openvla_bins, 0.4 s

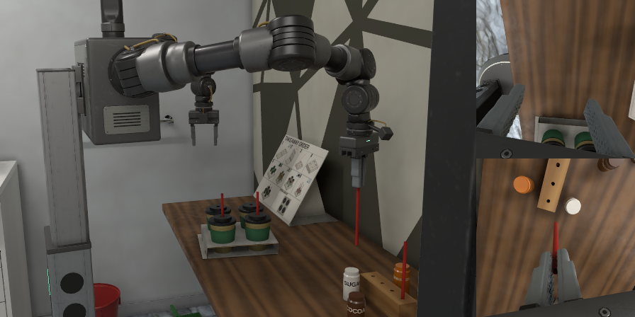R 301 58 1327, 2 98 19, -70 15 -70, 6. L -125 -60 1992, 1 98 20, 100 -1 1, 70. Base. Camera 614, -1 -98 -20

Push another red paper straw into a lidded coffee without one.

82 112 186 128 128 128 1 128 128 128 128 128 128 162 128 128 128
